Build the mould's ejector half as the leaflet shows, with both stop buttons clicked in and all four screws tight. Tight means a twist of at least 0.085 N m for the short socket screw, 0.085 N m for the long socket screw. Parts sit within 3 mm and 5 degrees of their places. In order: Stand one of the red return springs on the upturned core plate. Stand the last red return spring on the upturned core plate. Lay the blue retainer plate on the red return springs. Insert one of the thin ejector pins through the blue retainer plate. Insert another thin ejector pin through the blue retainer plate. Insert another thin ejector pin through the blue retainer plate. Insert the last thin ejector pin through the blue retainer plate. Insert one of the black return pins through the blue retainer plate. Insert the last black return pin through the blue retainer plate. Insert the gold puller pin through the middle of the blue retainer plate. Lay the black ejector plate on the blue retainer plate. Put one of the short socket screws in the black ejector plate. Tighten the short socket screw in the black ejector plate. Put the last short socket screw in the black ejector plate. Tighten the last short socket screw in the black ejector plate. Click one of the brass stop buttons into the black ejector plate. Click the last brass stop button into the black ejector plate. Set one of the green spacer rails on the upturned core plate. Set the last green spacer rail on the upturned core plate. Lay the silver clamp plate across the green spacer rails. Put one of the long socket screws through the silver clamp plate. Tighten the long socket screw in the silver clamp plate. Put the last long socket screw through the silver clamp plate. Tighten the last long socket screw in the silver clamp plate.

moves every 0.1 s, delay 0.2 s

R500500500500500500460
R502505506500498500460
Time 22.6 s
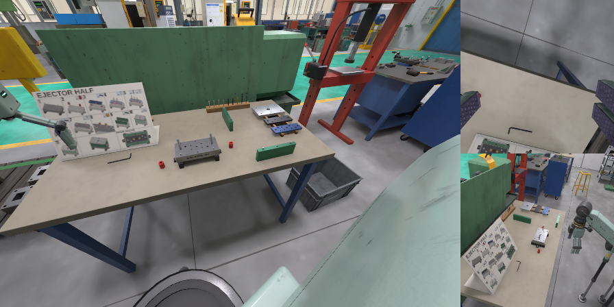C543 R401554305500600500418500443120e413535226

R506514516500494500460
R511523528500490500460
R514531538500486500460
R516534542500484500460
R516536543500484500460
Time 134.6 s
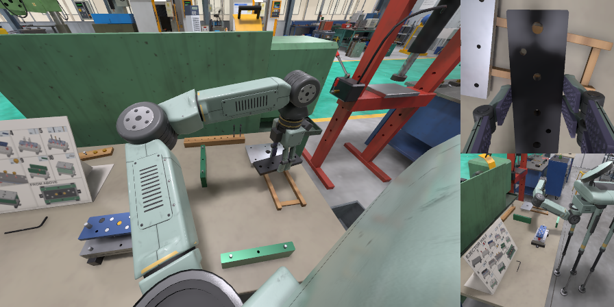C543 R540592344501600500543500410056e453544319

R496491496500494500500
R498495499
hold
hold
hold
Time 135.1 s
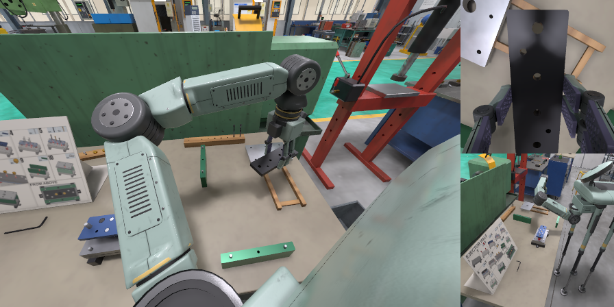C543 R537586342501600500557500418056e451541316

B500502499
B501504498
B502507497
B503510496
B504513495
B505516494
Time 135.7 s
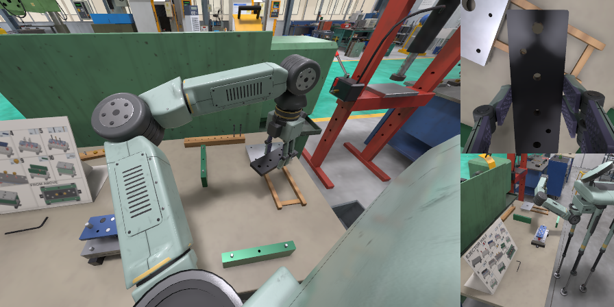C543 R537586342500600500557500418056e451541316

B506519493
B507521492
B508524491
B508526489
B509529488
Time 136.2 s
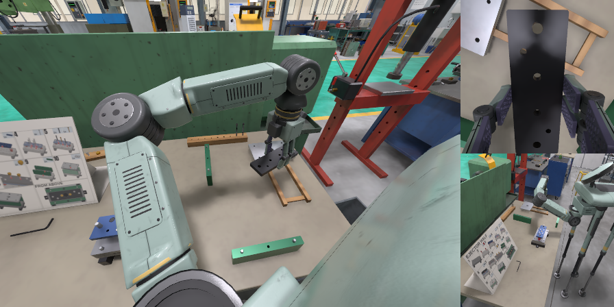C543 R537586342501600500557500418056e450541316

B510531487
B511534487
B511536486
B512538485
B513540484
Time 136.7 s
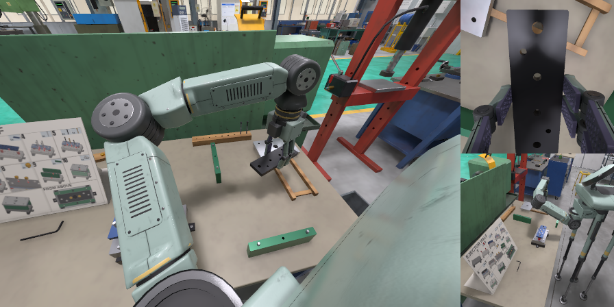C543 R537586342500600500557500418056e450541316

B513541483
B513542483
B514543483
B515545482
B515545481
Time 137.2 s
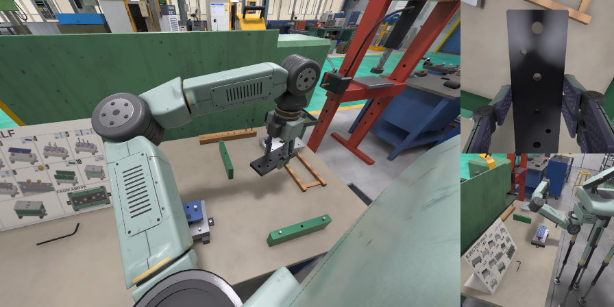C543 R537586342501600500557500418056e449541316

B515546481
B514546482
B515547481
B515548481
B516548481
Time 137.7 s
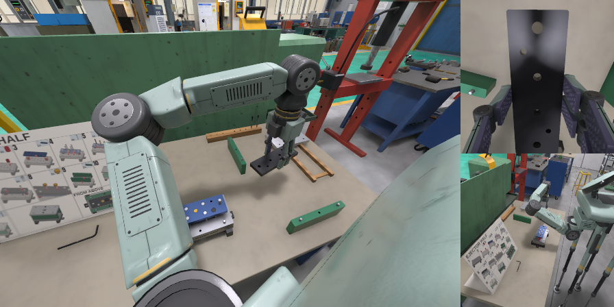C543 R537586342500600500557500418056e450541316

B515548481
B515546481
B515546481
B515546481
B514545482
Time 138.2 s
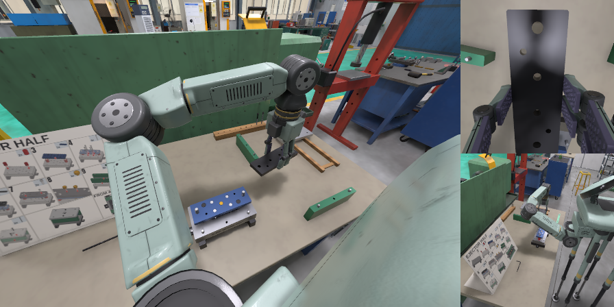C543 R537586342501600500557500418056e449541316

B514544482
B513542484
B513541484
B513540484
B512538485
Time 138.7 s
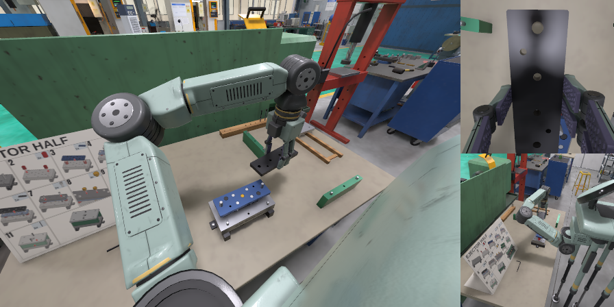C543 R537586342500600500557500418056e450541316

B511535486
B511534486
B510532487
B509529488
B508526489
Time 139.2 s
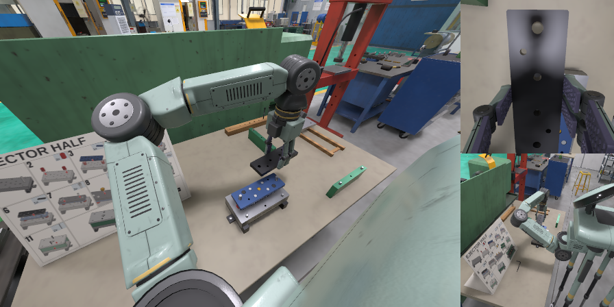C543 R537586342501600500557500418056e450541316

B508524490
B507522491
B506519493
B505517494
B504514495
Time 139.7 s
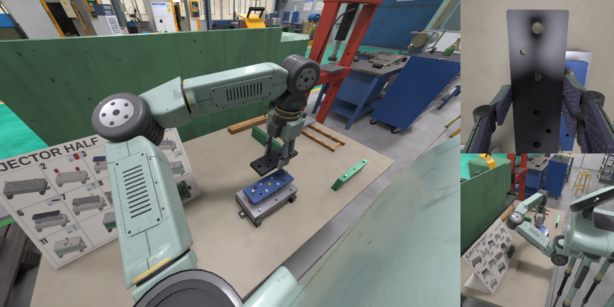C543 R537586342501600500557500418056e451541316

B503511495
B502507497
B502504498
hold
hold
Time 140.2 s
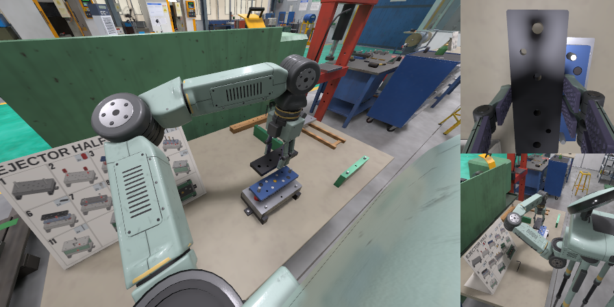C543 R537586342501600500557500418056e451541316

hold
R501497500
R504498506500501500500
R508499511
R507499509500501500500
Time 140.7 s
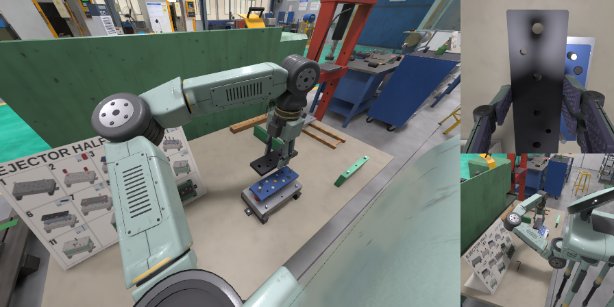C543 R537586342501600500557500418056e452541317

hold
R500497500
hold
R500497498
R498497489
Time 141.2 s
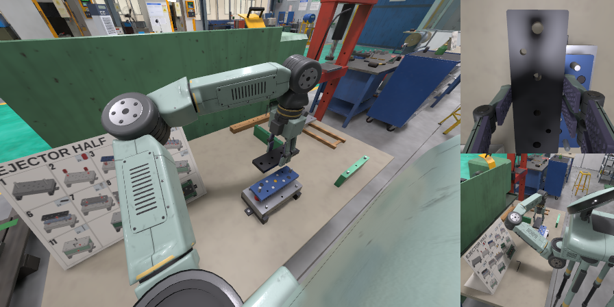C543 R539587345501600500556500417056e454542318

R497497479
R495498467
R494500461
R495503468
R498506481e495509502
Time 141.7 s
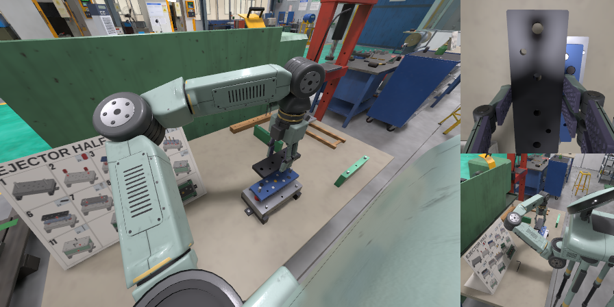C543 R538587335501600501556500417056e449540314

R499504491e499511505
hold
hold
hold
R500502500501501500500
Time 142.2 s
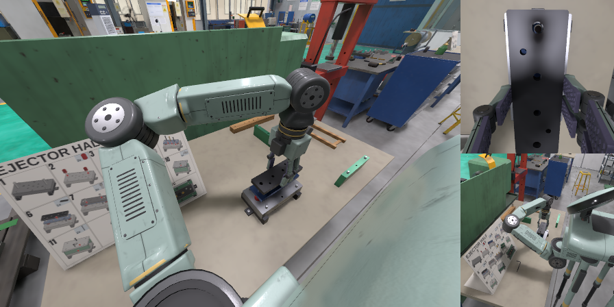C543 R537589328501600500556500417056e448543315

R500506500
R500506499
R500504500
R500504500
R500504500
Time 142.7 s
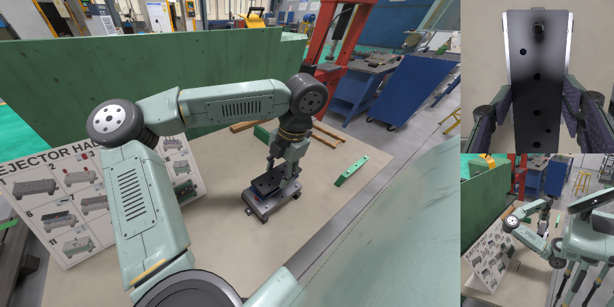C543 R537592328501600501555501417056e448544316

R500502499
hold
hold
hold
R500501500
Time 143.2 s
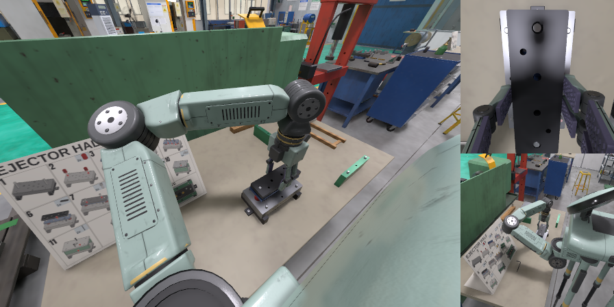C543 R537595328500600501555501417056e447545316

R500504500
R500503500
R500501500500500500510
R500501500
hold
hold
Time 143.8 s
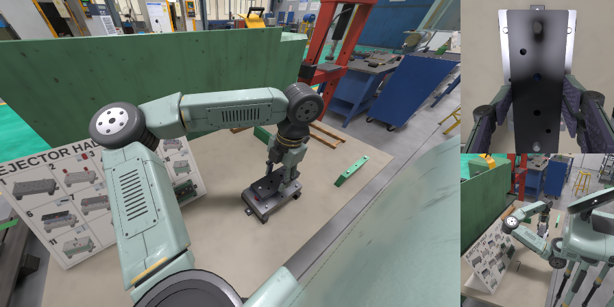C543 R537596328501600501555500417058e447545316

hold
hold
R499488501
R495476504500500500460
R484472514500497500460
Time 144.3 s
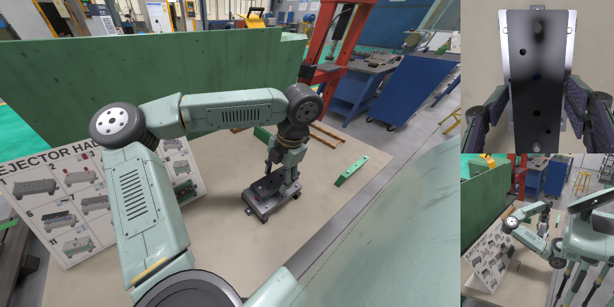C543 R537595328500600501555501417066e447545316

R471476525500493500460
R463483532499486500462
R459488535500481501500
R458492536500480501500
R459494536500482500500
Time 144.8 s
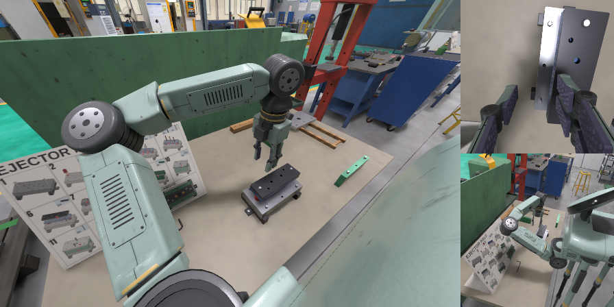C543 R522584341500600500569500428037e439542309

R459495536500483500500
R459495536500484501500e490503493
R458496536501484501500
R457496536501483501500
R455496532501483501500
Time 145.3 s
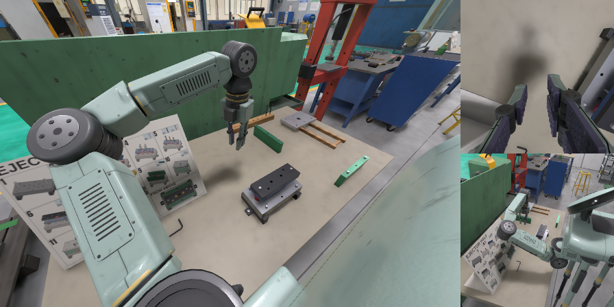C543 R500581360500600500588500453024e433543304

R452495529500482500500
R450495524500482500500
R448495519501482501500
R447494512501482501500
R446494507500482501500
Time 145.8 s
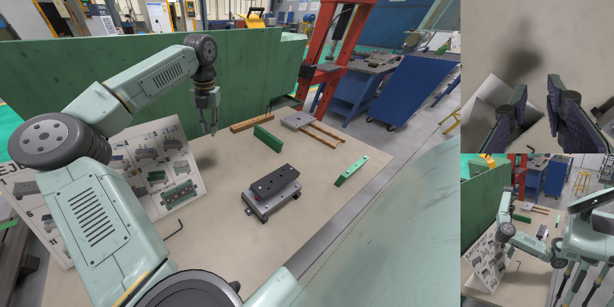C543 R475579373500600500598500482024e429543300

R444495501500482500500
R445495496501483500500
R446495492501483501500
R447496489500483501500
R446500488499482500500
